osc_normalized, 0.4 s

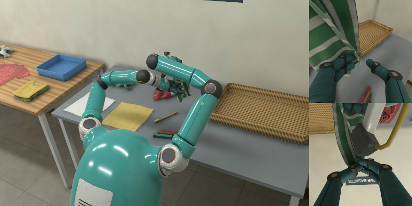R 565 -12 413, 91 0 -42, 0 100 0, 0, tips 0 -2 142, 12 2 143, -12 7 145. L 531 -47 257, 59 -58 -57, -70 -71 -1, 26, tips 0 22 146, 12 -21 147, -12 -21 147. Base. Camera -714 -715 1153, 68 47 -56, 50 -86 -10

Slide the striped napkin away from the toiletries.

[0.000, 0.000, 0.000, 0.000, 0.000, 0.000, 1.00, 0.000, 0.000, 0.000, 0.000, 0.000, 0.000, 0.000, 0.000, 0.000, 0.009, 0.000, -0.007, 0.000, 0.000, 0.000, 0.69, 0.000, -0.040, -0.013, 0.000, 0.028, -0.010, 0.000, 0.025, -0.010, 0.000, 0.000, 0.000]
